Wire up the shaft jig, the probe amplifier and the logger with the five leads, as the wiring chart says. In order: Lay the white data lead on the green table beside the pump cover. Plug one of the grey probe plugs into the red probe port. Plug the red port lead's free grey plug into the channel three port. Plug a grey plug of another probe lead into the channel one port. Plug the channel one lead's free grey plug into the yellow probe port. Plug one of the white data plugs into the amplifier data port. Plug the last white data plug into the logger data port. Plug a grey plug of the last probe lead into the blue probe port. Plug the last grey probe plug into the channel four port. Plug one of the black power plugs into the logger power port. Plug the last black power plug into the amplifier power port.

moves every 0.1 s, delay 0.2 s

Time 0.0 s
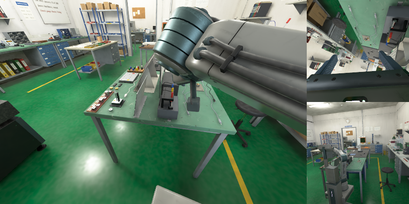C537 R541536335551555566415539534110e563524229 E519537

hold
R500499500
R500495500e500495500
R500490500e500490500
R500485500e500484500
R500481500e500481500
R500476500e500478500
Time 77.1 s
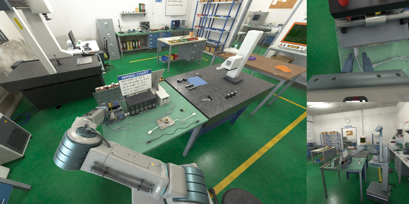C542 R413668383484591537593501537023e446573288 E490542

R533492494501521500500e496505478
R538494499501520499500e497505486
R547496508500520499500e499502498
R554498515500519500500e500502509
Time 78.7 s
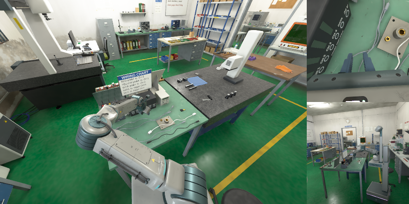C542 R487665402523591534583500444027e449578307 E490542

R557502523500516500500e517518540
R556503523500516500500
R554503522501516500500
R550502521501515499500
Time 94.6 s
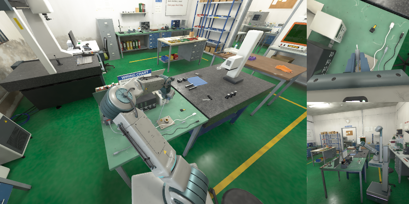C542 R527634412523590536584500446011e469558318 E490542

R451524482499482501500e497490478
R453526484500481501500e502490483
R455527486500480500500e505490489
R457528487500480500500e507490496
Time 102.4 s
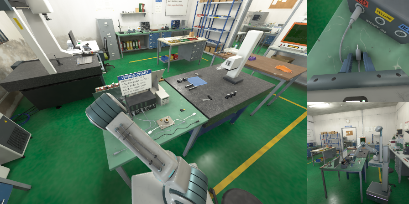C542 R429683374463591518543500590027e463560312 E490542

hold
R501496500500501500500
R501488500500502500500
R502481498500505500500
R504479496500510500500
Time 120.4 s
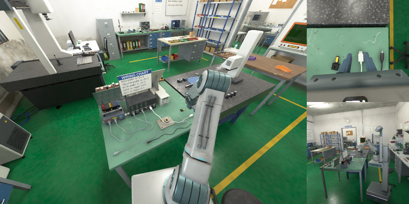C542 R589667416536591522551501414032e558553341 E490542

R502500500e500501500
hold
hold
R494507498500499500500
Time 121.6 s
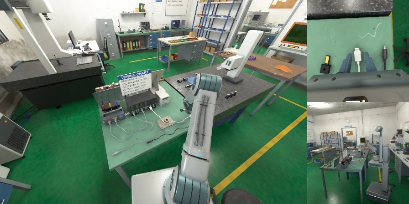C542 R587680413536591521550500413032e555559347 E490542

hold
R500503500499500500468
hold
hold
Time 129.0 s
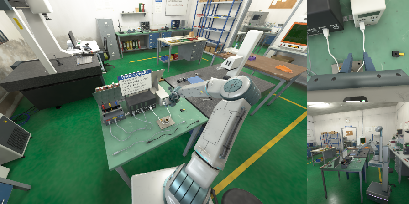C542 R530655417484590540593500538028e578553329 E490542

R503492480
R501497491
hold
R500500500499500500500
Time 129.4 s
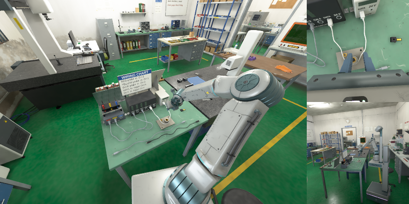C542 R532650402486590541594500533028e576543317 E490542

hold
hold
hold
R498500501
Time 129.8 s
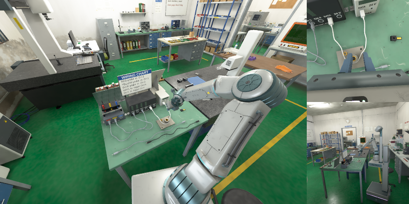C542 R533649401486590540594500533028e576543317 E490542

R494501502501498500500
R488502503502496499500
R481502504503494499500
R474502506504492498500
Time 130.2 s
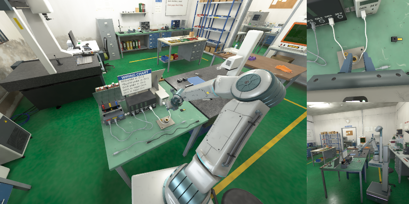C542 R531649401485590541594500534028e576543317 E490542

R467502506505489498500
R459503505506486498500
R452503502507484499500
R445503498507482500500
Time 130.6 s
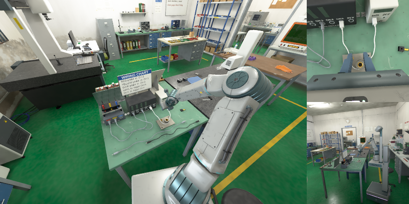C542 R522650403483588543590496544028e571543322 E490542

R439504494506480500500e467497516
R434505488506478500500e463497515
R430505481505476501500e461497513
R428506472504474501500e461499511
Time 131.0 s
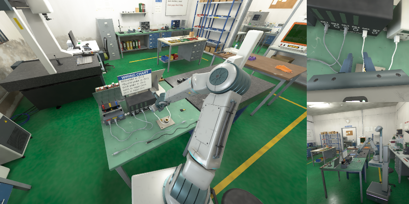C542 R497652402471584545574490567028e560542328 E490542

R430507464502473501500e459498509
R432509456501472500500e458498506
R437510450499472500500
R444511445498472499500
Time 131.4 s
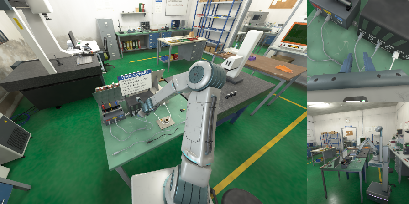C542 R469655390455582536546487588028e544542333 E490542

R451511441497472498500e460498497
R459511439497473496500e462498495
R469512440496475495500e464499493
R477511443496476495500
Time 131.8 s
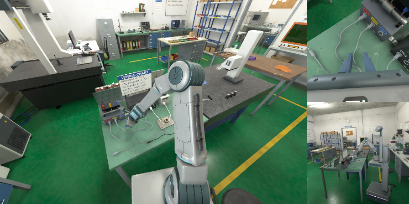C542 R447659367447584514508489599028e527541333 E490542

R484511448497478494500
R490509454497480494500
R494508459498483494500e478499491
R498507466498486494500e483500493
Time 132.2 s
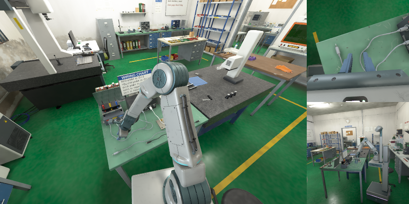C542 R439664345453588494476494597028e513540330 E490542

R500506473498489495500e486500493
R500504481499492496500e488500493
R500503487499494497500
R501501494
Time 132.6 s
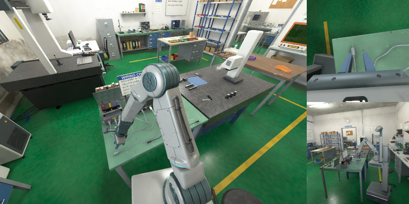C542 R438666332462591483458499591028e505540327 E490542

R501501498
hold
hold
hold
R499508498
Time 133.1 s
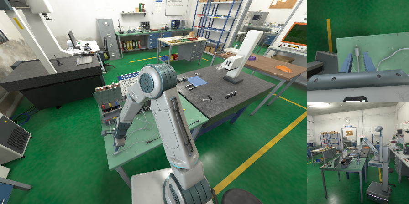C542 R438667330464591481454500589028e503540325 E490542

R498517496
R498526495
R498528496
R499526497
R499522498
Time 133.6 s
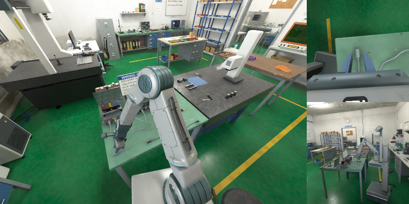C542 R437673329464591481454500589028e501544330 E490542

R500515499
R500509500
hold
hold
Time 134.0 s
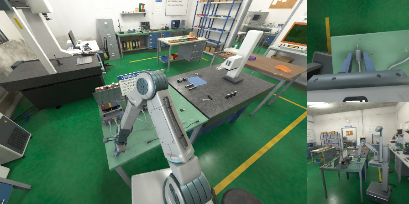C542 R437682328464591481454501589028e499551336 E490542

R500501500501500500472
hold
hold
hold
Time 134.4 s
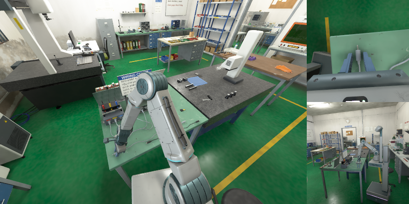C542 R437683328464591481454500589024e499552337 E490542

R500500501
R500492502499501500500
R499482505500503500500
R498472513500509500500
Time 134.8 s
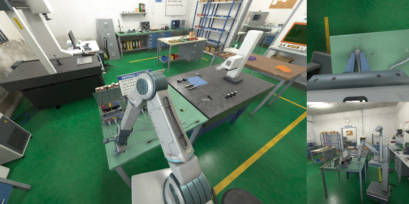C542 R437682328464592482454500589011e499551337 E490542

R498469520500514500500
R498474526500518500500
R498483527500519500500
R498490528500519500500
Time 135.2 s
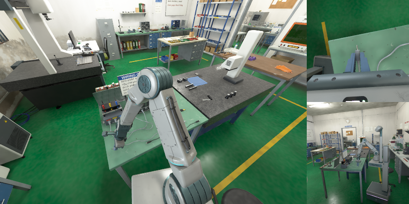C542 R436673333462591486464500593011e501544330 E490542

R498493530500519500500
R499494531500520500500
R499495531500520500500
R499496530501520500500
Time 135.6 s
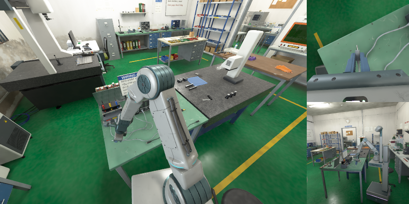C542 R435668345460591497494500600011e502541326 E490542

R499497529501519500500
R500498526500519500500
R501499524500519500500
R501500522500520500500
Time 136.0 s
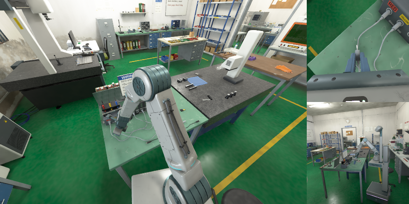C542 R435666357460591509521500598011e499540324 E490542

R501501521501520500500
R501501520501520500500
R502502519500519500500
R502503518500519500500
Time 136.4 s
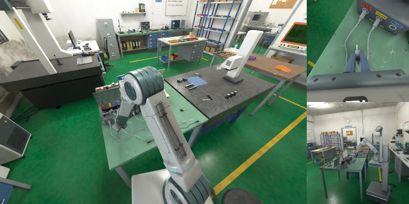C542 R435666366464591519547500588011e493541321 E490542

R501505519500519500500
R501506521500520500500
R500507524501520500500e467515486
R500510527501518499500
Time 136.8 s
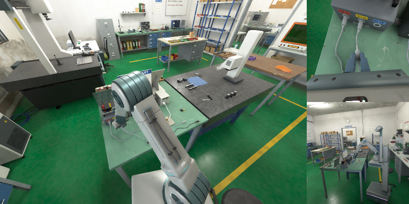C542 R436668374470591528569501572011e485543317 E490542

R499512529501517500500
R499512526500514500500
R500509520500511500500
R500505510500506500500
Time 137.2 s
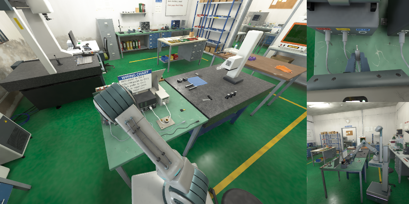C542 R436672385478591534585500552011e472551313 E490542

hold
hold
R500499500
hold
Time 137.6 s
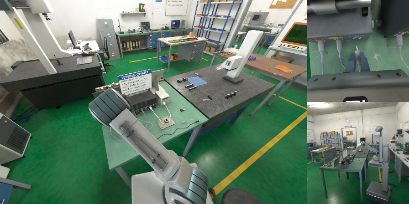C542 R435674389481591536589501546011e467556312 E490542

R499500503
R499501508
R498501511
R497501510
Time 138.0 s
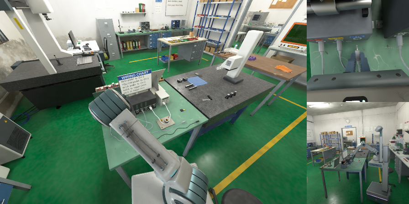C542 R435674389481591536589501546011e466556313 E490542

R496500509500500501500
R496500508
R496500509
R495500510
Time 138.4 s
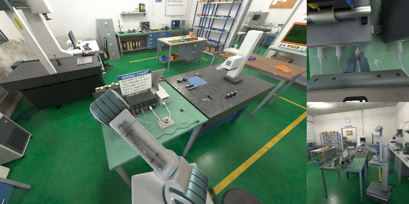C542 R434674393481591536589501546011e466559314 E490542

R495500511
R494500512
R494500512502500501500
R495501510504500502500
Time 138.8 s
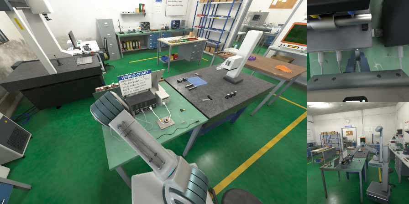C542 R432674397481592535589501546011e464561316 E490542

R495501510505500502500
hold
hold
R498500504501500501500
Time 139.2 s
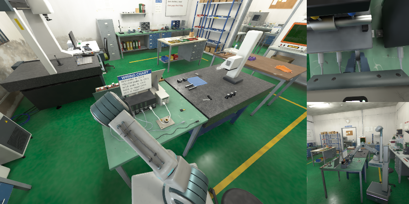C542 R431675397480591536589501546011e464562317 E490542

R501500499500500500500
R501500498
R502500499500500500500
R502499499
